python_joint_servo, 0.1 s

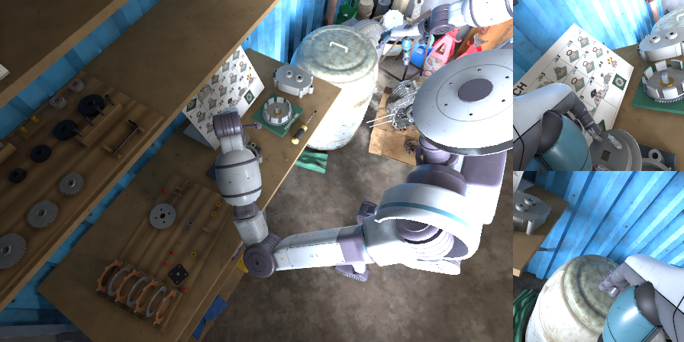R joints 62 140 -78 133 65 -11 49, 299 -654 151, -1 0 -100, 94 -35 0, 119, tips 21 -14 152, 30 130 154, 6 130 155. L joints 79 26 -38 104 59 -88 0, 745 30 173, 1 0 -100, -62 78 -1, 37, tips 22 -18 153, 22 -97 155, 9 -55 79. Torso joints 448. Base. Camera 327 560 1185, 23 -37 -90, -89 -45 -5
right.servo_j([1.084, 2.436, -1.366, 2.315, 1.139, -0.195, 0.849])
right.gripper.move(0.119)
right.move_thumb(0.021, -0.014, 0.152)
right.move_index(0.030, 0.130, 0.154)
right.move_middle(0.006, 0.130, 0.155)
left.servo_j([1.371, 0.461, -0.656, 1.819, 1.021, -1.538, -0.005])
left.gripper.move(0.037)
left.move_thumb(0.022, -0.018, 0.153)
left.move_index(0.022, -0.097, 0.155)
left.move_middle(0.009, -0.055, 0.079)
torso.move(0.448)
base.move(0.000, 0.000, 0.000)

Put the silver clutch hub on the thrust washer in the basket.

right.servo_j([1.084, 2.436, -1.368, 2.315, 1.139, -0.192, 0.848])
left.servo_j([1.389, 0.386, -0.708, 1.830, 0.968, -1.552, 0.060])
left.gripper.move(0.022)
left.move_thumb(0.023, -0.043, 0.149)
left.move_index(0.025, -0.073, 0.151)
